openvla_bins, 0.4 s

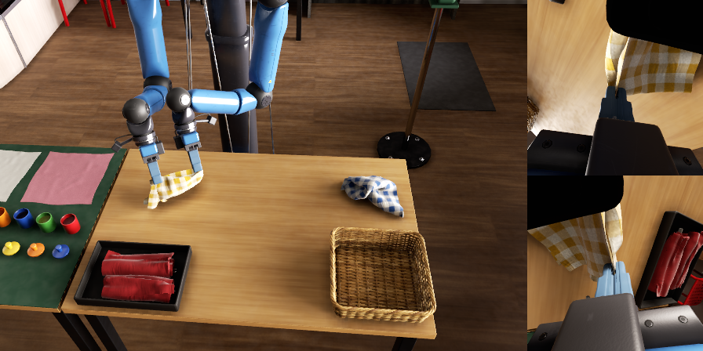R -334 12 1440, 20 91 36, 33 28 -90, 4. L -214 -27 1472, 20 91 36, -33 -29 90, 2. Base. Camera 1156, -3 -70 -72

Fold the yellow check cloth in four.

126 107 116 110 149 141 15 130 115 107 110 149 141 15 128 128 128
